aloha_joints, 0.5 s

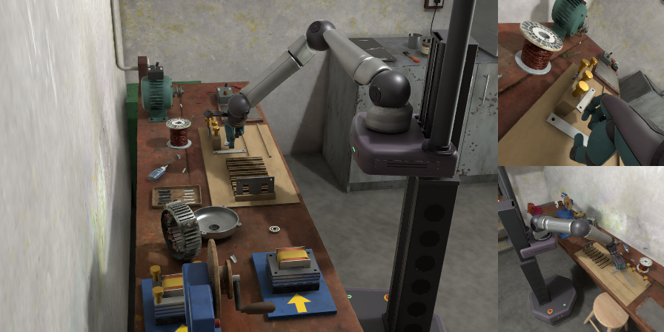R joints 58 78 47 85 65 -61 -60, 543 -343 38, 1 -4 -100, 20 -98 4, 14, tips 17 27 106, 17 67 108, 6 43 74, -10 40 66, -21 39 59. Torso joints 736. Base. Camera 387 1650 994, 4 -89 -46, -100 -5 2
[1.009, 1.353, 0.816, 1.475, 1.130, -1.069, -1.051, 0.14, 0.017, 0.027, 0.106, 0.017, 0.067, 0.108, 0.006, 0.043, 0.074, -0.010, 0.040, 0.066, -0.021, 0.039, 0.059, 0.736, 0.000, 0.000, 0.000]

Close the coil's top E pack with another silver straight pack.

[0.996, 1.426, 0.797, 1.430, 1.076, -1.055, -1.026, 0.15, 0.017, 0.026, 0.106, 0.017, 0.067, 0.108, 0.006, 0.044, 0.075, -0.010, 0.040, 0.066, -0.022, 0.039, 0.059, 0.736, 0.000, 0.000, 0.000]
